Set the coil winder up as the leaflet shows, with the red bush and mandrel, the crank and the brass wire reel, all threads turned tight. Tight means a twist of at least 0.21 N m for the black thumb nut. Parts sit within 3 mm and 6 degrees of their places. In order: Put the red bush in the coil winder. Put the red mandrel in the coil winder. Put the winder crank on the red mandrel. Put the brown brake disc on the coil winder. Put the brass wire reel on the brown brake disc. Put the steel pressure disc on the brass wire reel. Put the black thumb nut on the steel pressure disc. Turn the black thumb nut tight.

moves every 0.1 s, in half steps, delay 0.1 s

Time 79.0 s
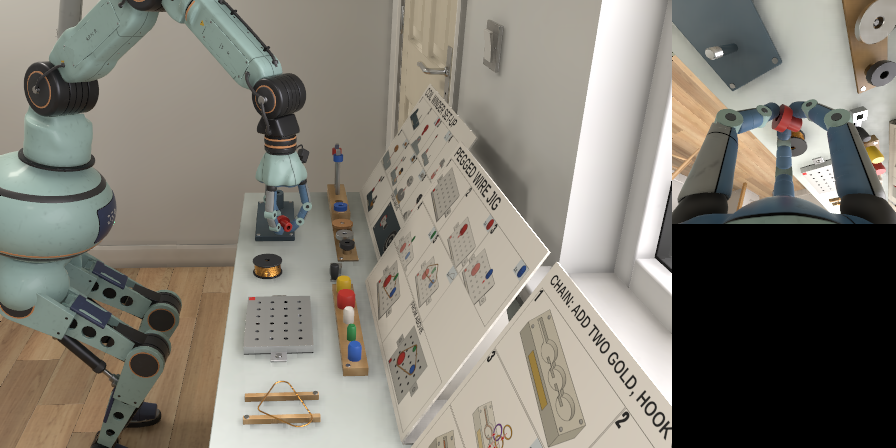C524 R474636555502600498565497424013t500486646i514507645m488507645e413531601

R472506492500412504500
R476512494500410504500
R482520495501414503500i488492493m512492493
R488524497501418503500
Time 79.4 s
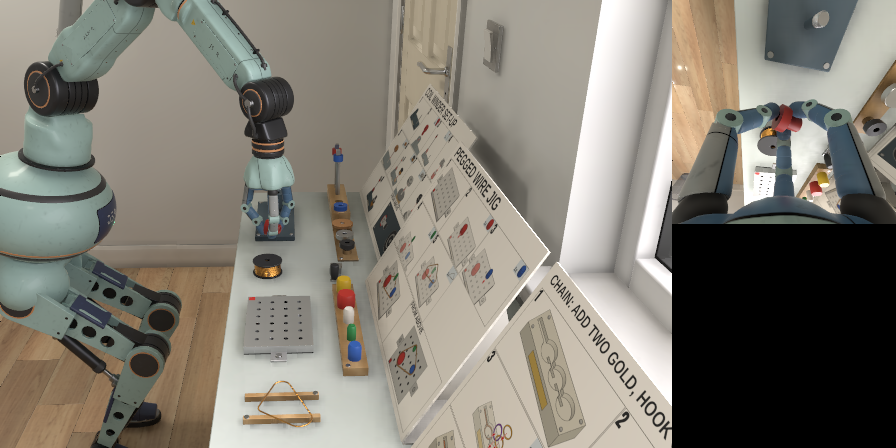C524 R469638553501600499598499481013t500486646i514507645m488507645e411529601

R494524498501436503500
R497524501502456501500
R500520500500478500500
R500514500500492500500
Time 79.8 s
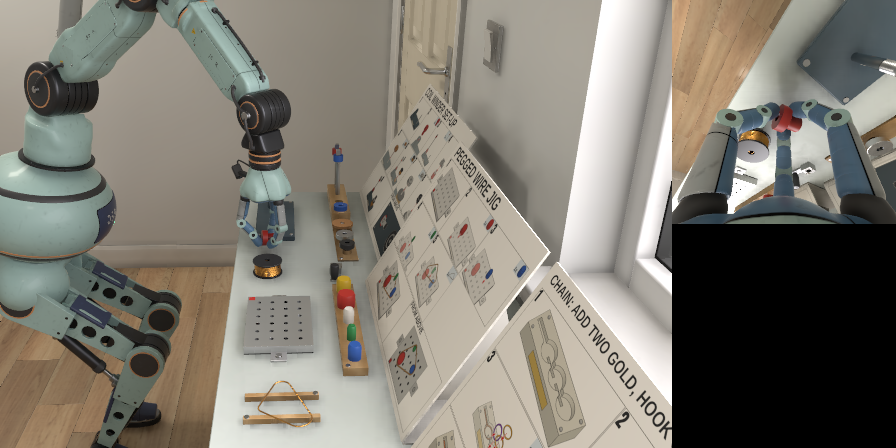C524 R467644553500600500597500523013t500486646i514507645m488507645e412532599

R502510501
R500508500
R500504500
hold
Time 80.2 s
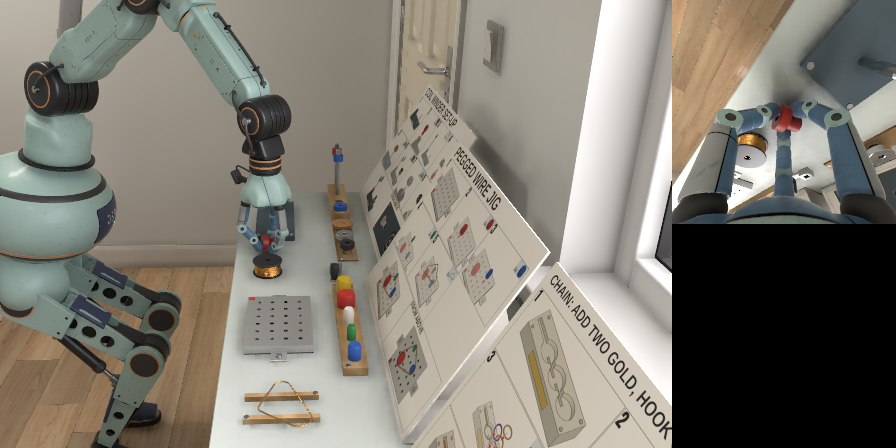C524 R467646553500600500597500525013t500486646i514507645m488507645e413533599

hold
R500502500
R500504500
R500506500
R500506500
R500506500
